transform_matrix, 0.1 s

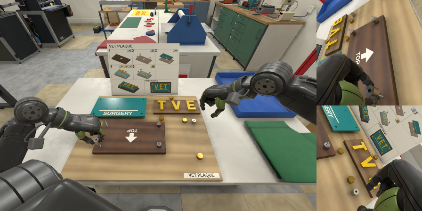R 484 -6 168, 1 0 -100, 52 85 0, 17, tips 15 24 124, 16 70 126, 6 43 74, -10 40 66, -21 39 60. L 241 363 80, -1 0 -100, -70 72 0, 5, tips 17 -33 124, 16 -62 125, 6 -45 63, -10 -43 56, -22 -42 51. Base. Camera 96 35 531, 65 29 -70, 40 -92 0
right matrix: -0.854 0.520 0.007 0.484 0.520 0.854 -0.002 -0.006 -0.007 0.002 -1.000 0.168; gripper: 0.017; thumb: 0.015 0.024 0.124; index: 0.016 0.070 0.126; middle: 0.006 0.043 0.074; ring: -0.010 0.040 0.066; little: -0.021 0.039 0.060
left matrix: -0.716 -0.698 -0.007 0.241 -0.698 0.716 -0.003 0.363 0.007 0.003 -1.000 0.080; gripper: 0.005; thumb: 0.017 -0.033 0.124; index: 0.016 -0.062 0.125; middle: 0.006 -0.045 0.063; ring: -0.010 -0.043 0.056; little: -0.022 -0.042 0.051
base: 0.000 0.000 0.000

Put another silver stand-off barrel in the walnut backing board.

right matrix: -0.854 0.520 0.007 0.485 0.520 0.854 -0.002 -0.006 -0.007 0.002 -1.000 0.168; gripper: 0.018; thumb: 0.015 0.025 0.124; index: 0.015 0.070 0.126; middle: 0.006 0.044 0.074
left matrix: -0.717 -0.698 -0.008 0.241 -0.698 0.717 -0.002 0.363 0.007 0.004 -1.000 0.074; gripper: 0.000; thumb: 0.017 -0.044 0.121; index: 0.017 -0.052 0.122; ring: -0.010 -0.043 0.055; little: -0.021 -0.041 0.051
